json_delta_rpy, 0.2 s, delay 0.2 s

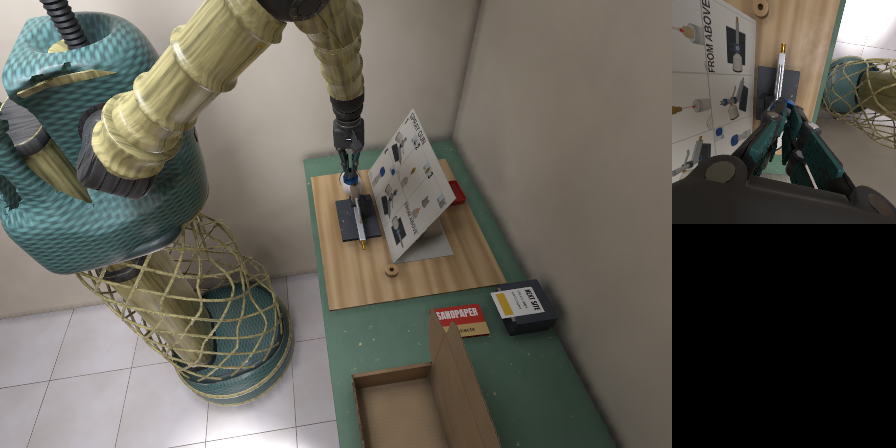R 582 -131 273, 0 -1 -100, -94 34 0, 7. Base. Camera 319 -926 1014, 16 63 -76, 95 -32 -6

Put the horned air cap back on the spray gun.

{"arm": {"position": {"x": 1.4, "y": 1.7, "z": -17.3}, "rotation": {"roll": 0.0, "pitch": 0.2, "yaw": 0.7}, "grip": 0.00}}
